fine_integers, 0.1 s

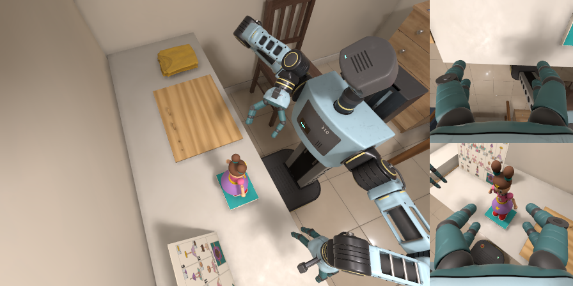R 352 -42 337, 64 43 -63, 56 -83 0, 80, tips 19 -48 132, 19 48 131, -19 47 131, -19 -47 131. L 377 362 211, 0 0 -100, 0 -100 0, 112, tips 19 66 131, 19 -66 131, -19 -66 131, -19 66 131. Base. Camera 635 244 945, -16 -43 -89, -92 39 -2
35192,-4236,33715,-25146,-7599,-11978,7959,1861,-4823,13156,1857,4756,13130,-1857,4746,13128,-1857,-4747,13128,37692,36177,21068,-31415,0,22,11170,1856,6610,13104,1857,-6608,13104,-1857,-6608,13104,-1857,6612,13102,0,0,0

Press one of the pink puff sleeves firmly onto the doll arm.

done
